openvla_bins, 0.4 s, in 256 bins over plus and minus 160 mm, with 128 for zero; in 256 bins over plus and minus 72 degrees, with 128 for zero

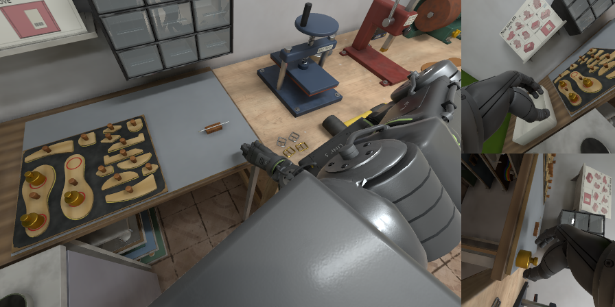R 86 -8 667, 13 -34 93, -96 -29 2, 55, tips 12 5 105, 20 72 106, 5 73 105, -9 34 56, -18 33 50. L -483 196 252, -14 27 95, 40 90 -19, 30, tips 13 -18 105, 20 -61 106, 6 -61 106, -8 -34 55, -18 -33 50. Base. Head -40 56. Camera 601, 0 -56 -83

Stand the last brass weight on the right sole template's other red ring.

128 125 135 128 128 128 173 128 128 128 128 128 128 128 128 128 128 128 128 128 128 128 128 128 128 128 128 128 96 128 128 128 128 128 128 128 128 128 128 128 128 128 128 128 128 128 128 128 128
